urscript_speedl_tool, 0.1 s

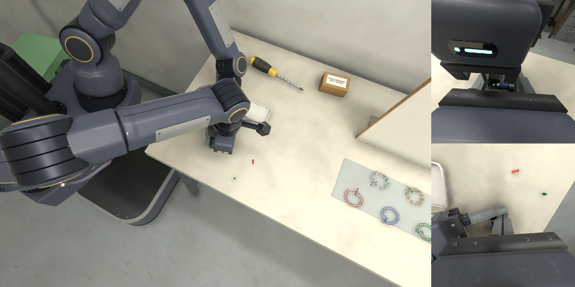R 17 628 256, -1 100 -2, -18 -2 -98, 2. L 1 634 263, -16 49 -85, -98 0 18, 59. Camera 649, -2 92 38, 100 2 0

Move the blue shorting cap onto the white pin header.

speedl(in_tool([0.001, 0.000, -0.019, 0.00, 0.00, 0.00]), a=5) # right
rq_move(235) # right
speedl(in_tool([0.000, 0.000, 0.000, 0.00, 0.00, 0.00]), a=5) # left
rq_move(142) # left
